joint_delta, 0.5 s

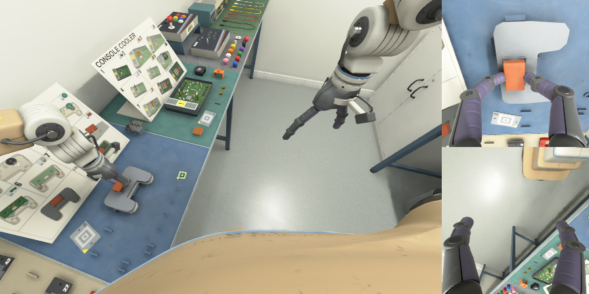R joints -38 136 40 130 -61 21 75, 307 -326 270, 0 0 -100, 0 100 0, 126, tips 0 -74 146, 0 74 147. L joints 83 31 -110 88 -66 -5 -154, 393 262 56, 0 0 -100, -52 -85 0, 25, tips 0 20 145, 0 -21 146. Torso joints 637. Base. Camera 84 -18 633, 53 -14 -84, -25 -97 0

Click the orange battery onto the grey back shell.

R498502500496500501499500 L480491493475520494485485t500466481i500549467 B500500500
